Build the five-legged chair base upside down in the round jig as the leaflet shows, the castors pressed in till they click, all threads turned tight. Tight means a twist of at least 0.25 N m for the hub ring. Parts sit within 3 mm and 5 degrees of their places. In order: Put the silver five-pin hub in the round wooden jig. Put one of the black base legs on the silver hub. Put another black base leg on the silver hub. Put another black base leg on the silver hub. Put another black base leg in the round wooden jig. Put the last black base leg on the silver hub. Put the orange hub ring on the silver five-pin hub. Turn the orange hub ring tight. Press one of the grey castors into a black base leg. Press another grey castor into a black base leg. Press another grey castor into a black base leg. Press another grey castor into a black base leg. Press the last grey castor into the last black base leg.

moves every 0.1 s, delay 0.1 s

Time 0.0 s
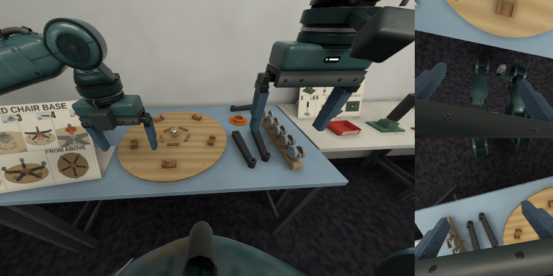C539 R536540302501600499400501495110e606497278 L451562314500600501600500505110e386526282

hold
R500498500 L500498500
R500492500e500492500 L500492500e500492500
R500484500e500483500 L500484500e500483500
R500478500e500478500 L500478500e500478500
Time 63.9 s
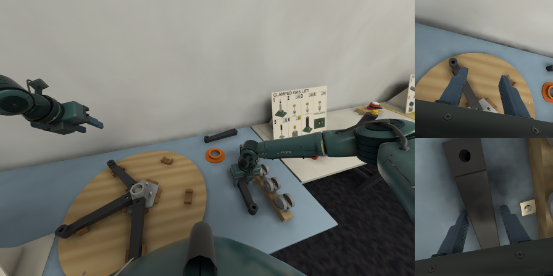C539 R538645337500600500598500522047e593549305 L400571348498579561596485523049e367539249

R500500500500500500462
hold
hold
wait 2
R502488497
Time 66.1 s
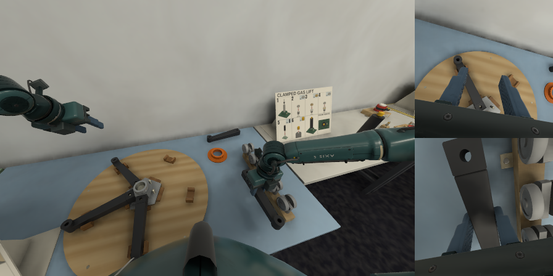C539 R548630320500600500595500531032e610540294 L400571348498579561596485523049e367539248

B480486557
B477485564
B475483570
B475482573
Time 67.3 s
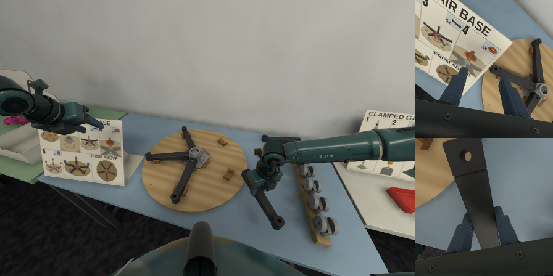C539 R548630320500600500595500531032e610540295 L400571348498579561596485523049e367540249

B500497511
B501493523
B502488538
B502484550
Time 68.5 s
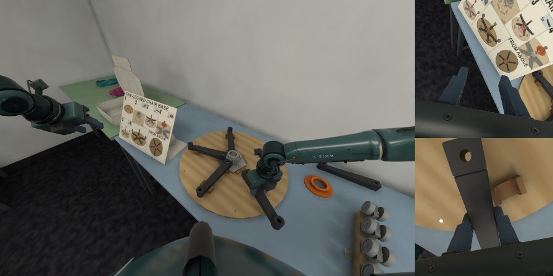C539 R548631320500600500595500531032e610540292 L400571348498579561596485523049e367539251

B501488539
B501492526
B501496512
hold
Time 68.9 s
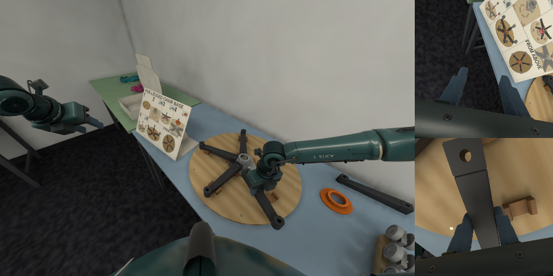C539 R548630320500600500595500531032e610540294 L400571348498579561596485523049e367540249

hold
hold
hold
R507496511500498500500
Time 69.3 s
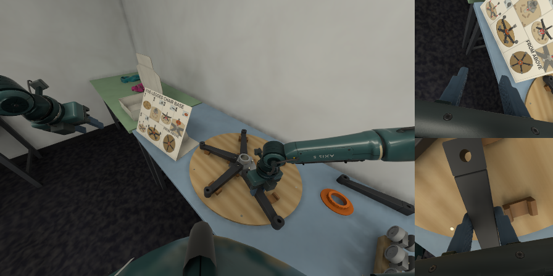C539 R548630320500600500595500531032e610540294 L400571348498579561596485523049e367539249

R514493522500495500500
R519491529500494500500
R520492531501494500500
R516499525501495500500
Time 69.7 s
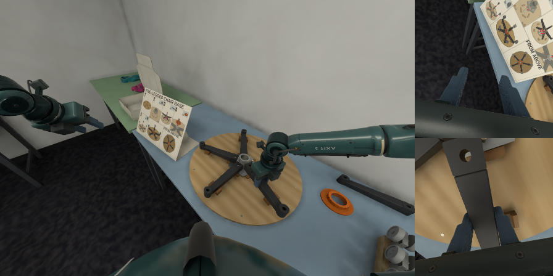C539 R554628330500600500593500538032e611539293 L400571348498579561596485523049e367539249

R511506517501496500500
R505508508
R501505503
hold
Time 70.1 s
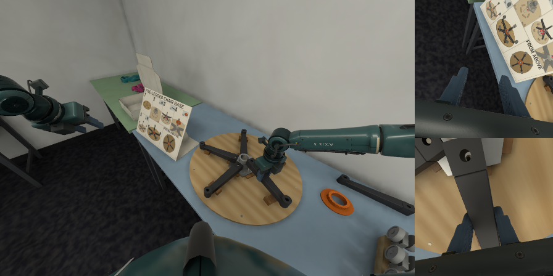C539 R558630336500600501591500542032e610540294 L400571348498579561596485523049e367539249

hold
R500500499
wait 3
R499500500499500500500
R498502499
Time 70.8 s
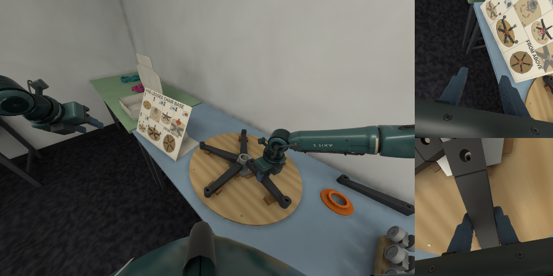C539 R558631336500600500591500542032e610541294 L400571348498579561596485523049e367539249

R498504498499501500500
R499505498
R500505499
R500505500
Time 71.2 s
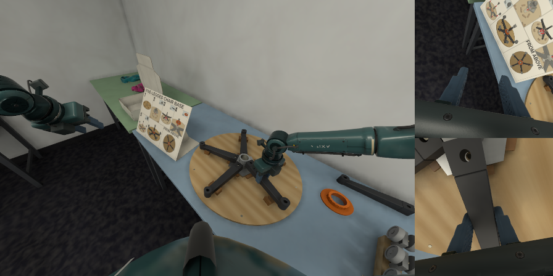C539 R558633335500600500591500541032e610542294 L400571348498579561596485523049e367539249

R500505500
R500505500
R500505500
R500505500
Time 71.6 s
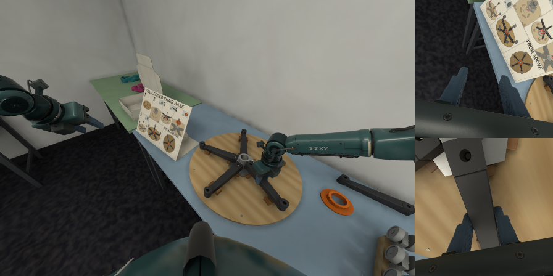C539 R558635335500600499591501541032e609543295 L400571348498579561596485523049e367539249

R500505500
R500505500
R500505500
R500505500
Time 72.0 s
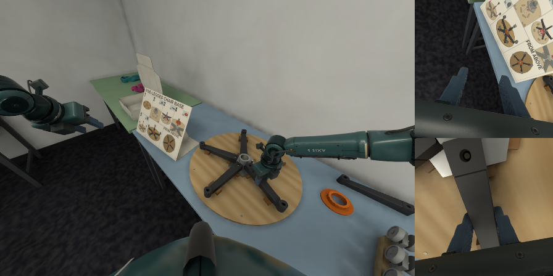C539 R558638335500600500591501541032e608544295 L400571348498579561596485523049e367539249

R500505500e498498502
R500504500
hold
hold
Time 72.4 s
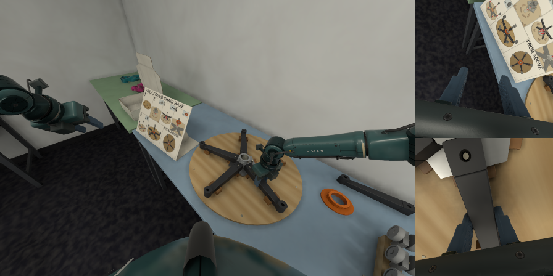C539 R558639336500600500591500541032e608544296 L400571348498579561596485523049e367539249

hold
R500500500
hold
hold
hold
R500500500500500500516
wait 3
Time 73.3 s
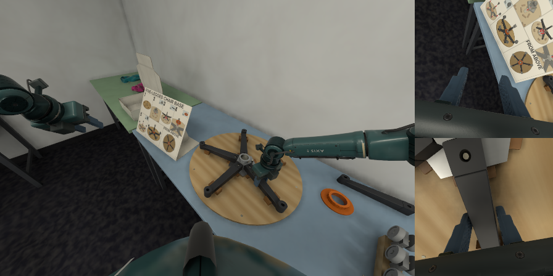C539 R558639336500600500591500541046e608544296 L400571348498579561596485523049e367539249

hold
hold
R505485499500499500500
R513471498499498499510
R528470496499497498500
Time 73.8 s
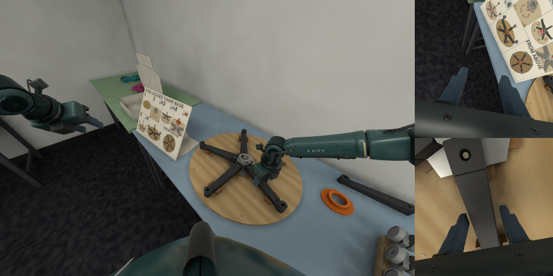C539 R559634335500600500591500542048e611541293 L400571348498579561596485523049e367539249

R543479493499496497500
R553489492498495496500
R555497493498495495500
R556501493499495495500
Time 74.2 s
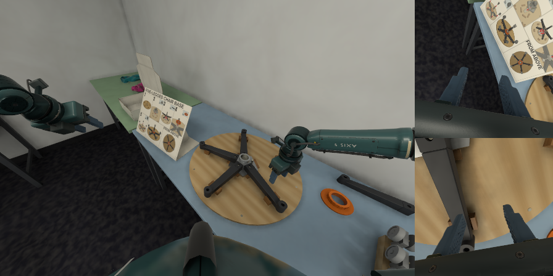C539 R575627333504600498588497547058e619538285 L400571348498579561596485523049e367539249

R555503492499495495500
R556503492499494495500
R556503493499494495500
R556502493499495495500
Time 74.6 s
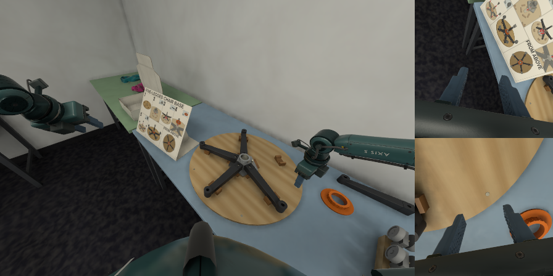C539 R603628330512599498583491555058e628540270 L400571348498579561596485523049e367539249

R555502492499495495500
R555502493500495495500
R555503493500495495500
R555503493500495495500
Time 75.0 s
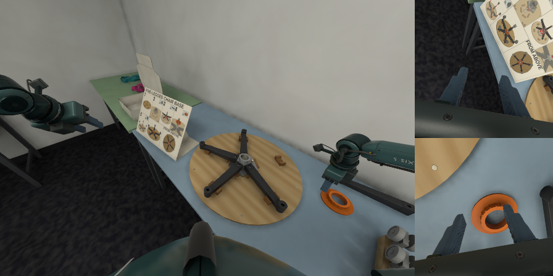C539 R627629327519598498577486562058e631542261 L400571348498579561596485523049e367539249

R555502493500495495500
R556502493500495495500
R556502493500495495500
R555502493500495495500
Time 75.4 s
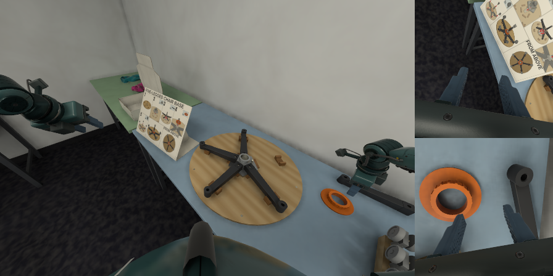C539 R651630324526597500571481568058e632543257 L400571348498579561596485523049e367539249

R555502493500495495500
R551502494501495495500
R546501495501496496500
R535501496500497497500
